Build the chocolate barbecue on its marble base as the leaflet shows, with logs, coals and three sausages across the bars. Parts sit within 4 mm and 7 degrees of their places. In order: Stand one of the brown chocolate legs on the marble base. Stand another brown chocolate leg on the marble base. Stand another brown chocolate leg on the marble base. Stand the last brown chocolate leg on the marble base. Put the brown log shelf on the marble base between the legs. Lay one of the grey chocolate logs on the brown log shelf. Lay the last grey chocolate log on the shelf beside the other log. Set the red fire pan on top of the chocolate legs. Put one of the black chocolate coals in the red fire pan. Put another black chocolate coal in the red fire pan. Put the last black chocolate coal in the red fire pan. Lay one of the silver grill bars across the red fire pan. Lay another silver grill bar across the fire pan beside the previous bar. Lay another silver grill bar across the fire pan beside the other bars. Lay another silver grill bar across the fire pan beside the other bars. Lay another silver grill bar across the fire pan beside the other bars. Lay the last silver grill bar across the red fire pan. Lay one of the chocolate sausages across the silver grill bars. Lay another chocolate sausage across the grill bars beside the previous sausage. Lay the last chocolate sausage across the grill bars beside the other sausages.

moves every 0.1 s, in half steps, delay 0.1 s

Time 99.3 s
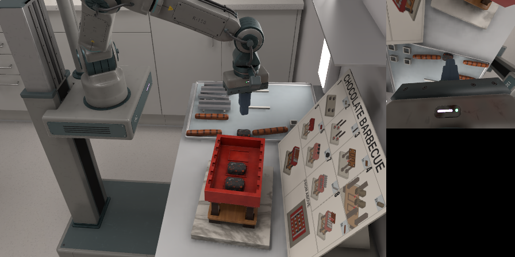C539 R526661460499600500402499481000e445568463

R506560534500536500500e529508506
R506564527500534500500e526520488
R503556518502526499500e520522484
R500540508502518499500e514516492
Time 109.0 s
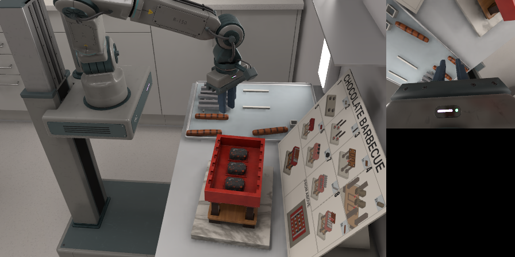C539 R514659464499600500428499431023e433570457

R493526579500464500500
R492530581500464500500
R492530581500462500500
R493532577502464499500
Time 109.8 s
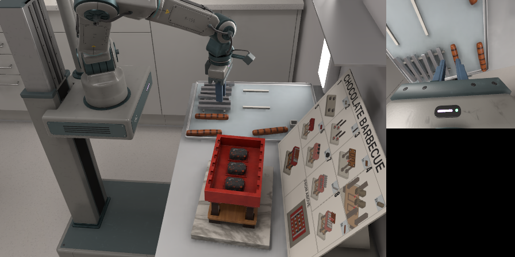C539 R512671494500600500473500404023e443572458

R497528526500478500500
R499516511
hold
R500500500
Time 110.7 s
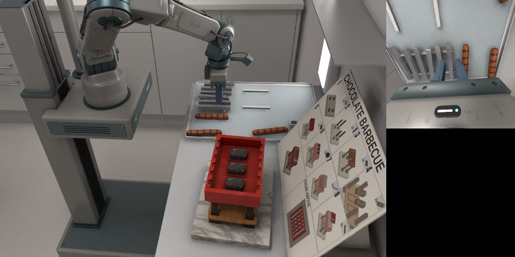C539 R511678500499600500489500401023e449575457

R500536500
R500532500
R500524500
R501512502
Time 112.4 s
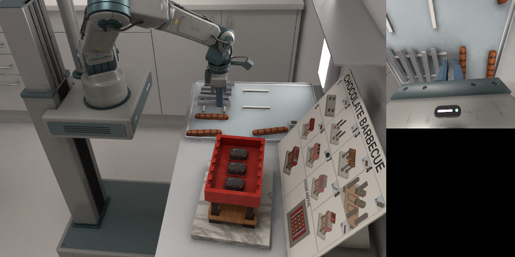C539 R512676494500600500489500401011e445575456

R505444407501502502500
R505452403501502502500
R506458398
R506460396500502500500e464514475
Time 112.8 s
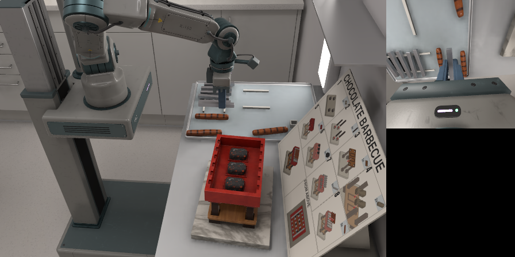C539 R513667477499600500488500401011e437575452

R506460396e469516478
R508462396500504500500e476514482
R508462398e483514484
R506462396e489514484
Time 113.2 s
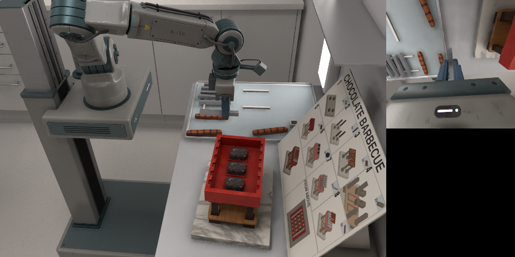C539 R514658456499600501486501401011e430578448

R506462396498502499500e494516485
R506460396498504499500
R506460398
R506462396
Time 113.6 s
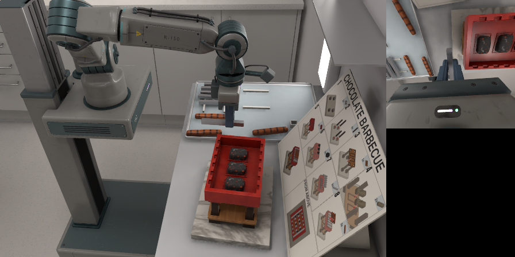C539 R515650434500600501484501401011e428581445

R506462396498502501500
R508464396498504501500
R508468396
R507478394500502500500
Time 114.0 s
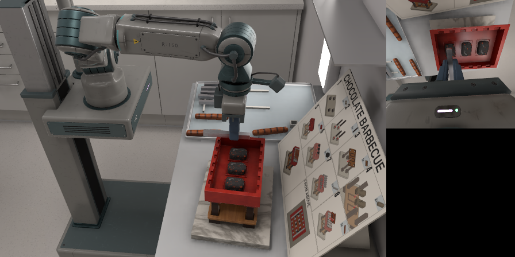C539 R516643413499600501482500402011e433586442

R507490392500502500500
R506516398498502501500
R507540415498502501500
R504546443498502501500
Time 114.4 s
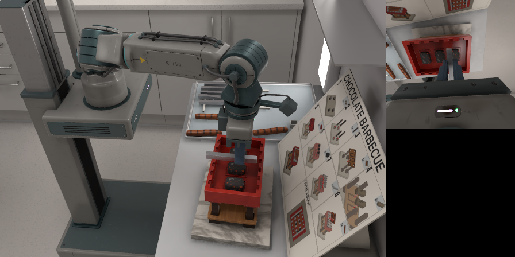C539 R517644390499600501481501402011e446598439

R503538468
R501520489
hold
hold
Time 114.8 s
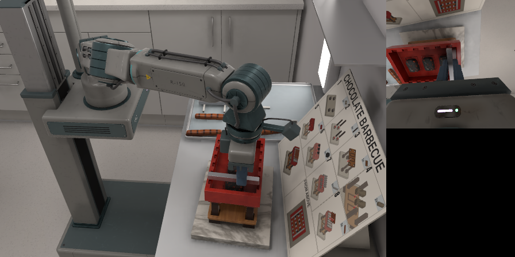C539 R517649386499600501481500402011e448602438

hold
R501512502
R501522502
R500526500
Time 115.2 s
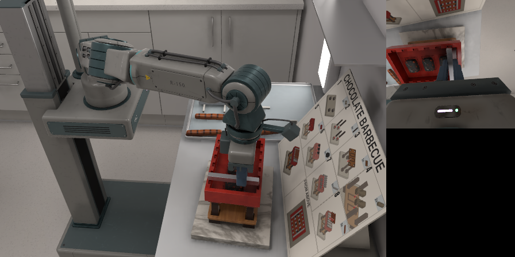C539 R518651386499600500481500402011e447602437

R500522500
R500514500
R500506500
R500502500500502500500
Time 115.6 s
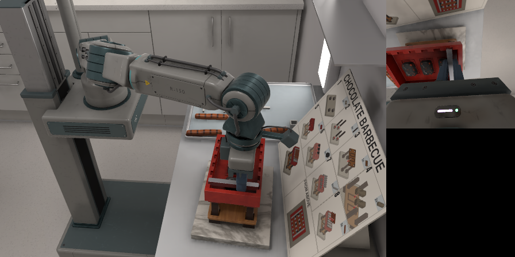C539 R518654386499600500481500402011e447603436

hold
R500502500
R500502500500500500510
R500502500500500500507
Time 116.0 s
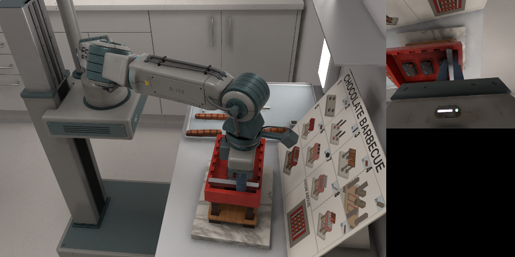C539 R518654386500600500480500402011e446603436

hold
hold
R500498500
R500484500
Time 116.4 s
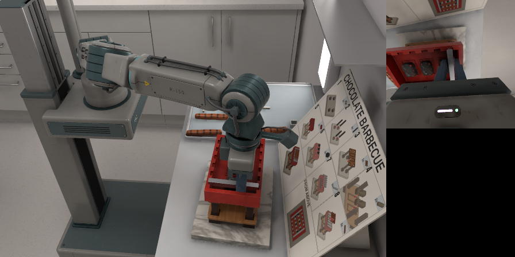C539 R518655386500600501480500402018e446603436

R499466504
R497450534
R495448568500498500500
R492464596
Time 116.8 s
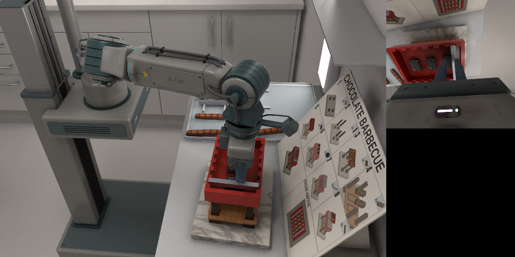C539 R517648390500600500480500402018e446600437

R492488609500498500504
R491508615
R491514615501498502500
R491518615
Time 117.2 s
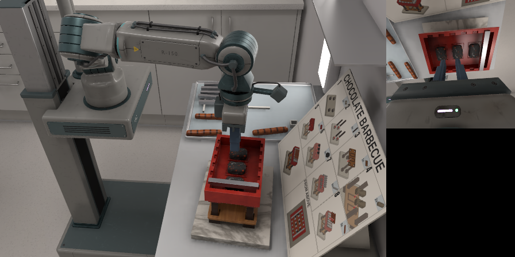C539 R516646412500600500481500402022e434589440

R493520614502496499500
R491522615
R491522615
R493522612502498499500
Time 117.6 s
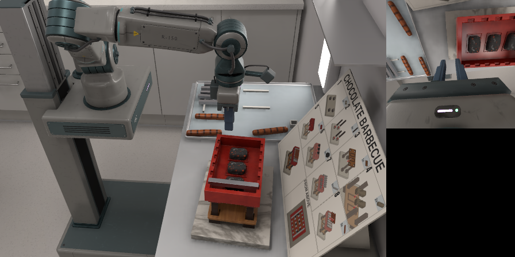C539 R514650435500600500483499401022e428581444

R493520612502496501500
R491520613
R493520614500498500500
R491522615500498500500
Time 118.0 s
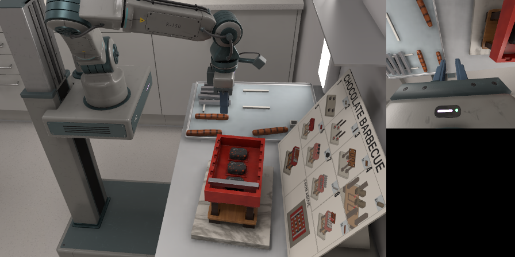C539 R512654459499600500485500401022e428576449

R491522613502496499500
R492524610e527486521
R492528610e534488524
R493536608500498500500e543490525
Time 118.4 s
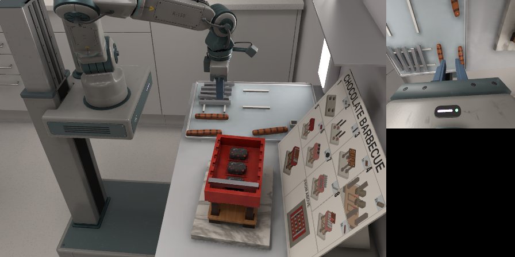C539 R511659482499600500487500401022e432571455

R492546604
R493560591500498500500
R495566576502498499500
R496558553502498499500
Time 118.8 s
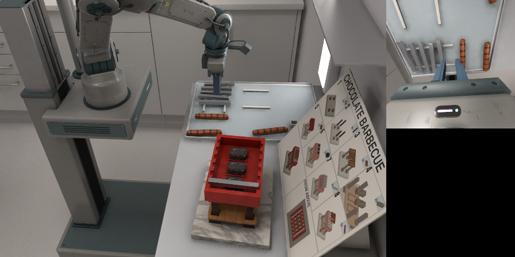C539 R509671504499600499488499401022e445570462

R498542530
R497522511
hold
R500500500
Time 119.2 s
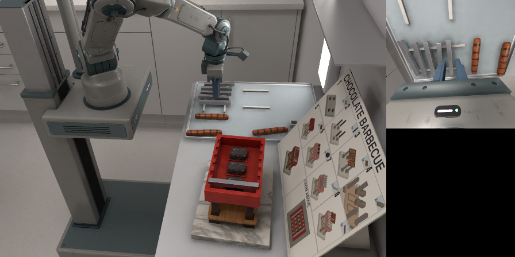C539 R509677508499600500489500401022e450571463

hold
hold
R500508500
R500516500
R500528500
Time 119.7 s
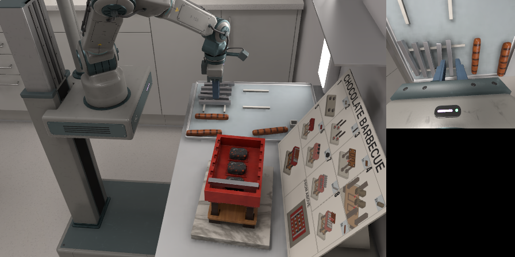C539 R509677508500600500489500401022e450571463

R498536501
R498534501
R500524500
hold
